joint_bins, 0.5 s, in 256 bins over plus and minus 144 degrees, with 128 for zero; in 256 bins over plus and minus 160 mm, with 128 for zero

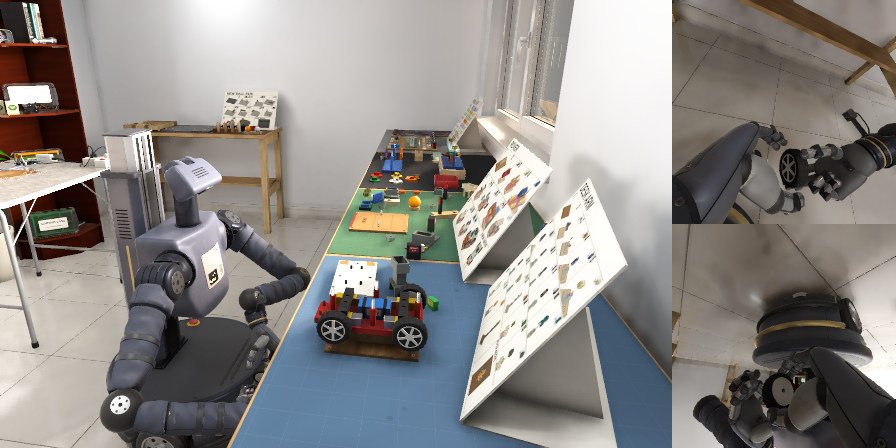R joints 6 57 -23 99 125 -92 108, 335 -202 362, -13 96 24, -48 15 -86, 48, tips 15 15 125, 24 77 125, 6 78 125, -10 42 56, -22 42 51. L joints 52 9 -89 122 18 -81 147, 332 -179 370, -9 -81 -58, -87 -22 44, 72, tips 15 -3 124, 23 -90 125, 6 -91 125, -10 -40 66, -21 -39 59. Torso joints 157. Base. Camera 725 -1248 1216, -16 93 -33, 99 16 0

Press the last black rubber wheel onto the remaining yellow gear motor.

128 128 128 128 128 128 128 88 128 128 128 128 128 128 128 128 128 128 128 128 128 128 128 129 127 128 127 128 128 129 175 128 123 128 128 132 128 128 131 128 128 128 128 128 128 128 128 128 128 128
